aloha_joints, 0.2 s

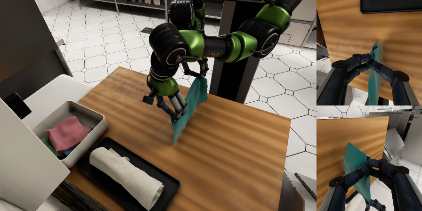R joints -12 -14 139 4 -109 -69, 393 -59 148, 28 72 -64, -9 68 73, 0, tips 0 -5 141, 12 7 143, -12 7 144. L joints -29 41 71 18 -104 117, 618 -58 149, 5 36 -93, -12 -93 -36, 0, tips 0 5 141, 12 -5 144, -12 -6 144. Torso joints 686. Base. Camera 961 115 600, -57 -39 -72, -49 87 -7
[-0.502, 0.720, 1.236, 0.315, -1.814, 2.036, 0.00, 0.000, 0.005, 0.141, 0.012, -0.005, 0.144, -0.012, -0.006, 0.144, -0.201, -0.243, 2.431, 0.064, -1.895, -1.209, 0.00, 0.000, -0.005, 0.141, 0.012, 0.007, 0.143, -0.012, 0.007, 0.144, 0.686, 0.000, 0.000, 0.000]

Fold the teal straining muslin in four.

[-0.502, 0.720, 1.236, 0.314, -1.814, 2.036, 0.00, 0.000, -0.012, 0.132, 0.012, 0.008, 0.137, -0.012, 0.009, 0.137, -0.201, -0.244, 2.431, 0.065, -1.894, -1.209, 0.00, 0.000, 0.011, 0.132, 0.012, -0.005, 0.137, -0.012, -0.006, 0.138, 0.686, 0.000, 0.000, 0.000]
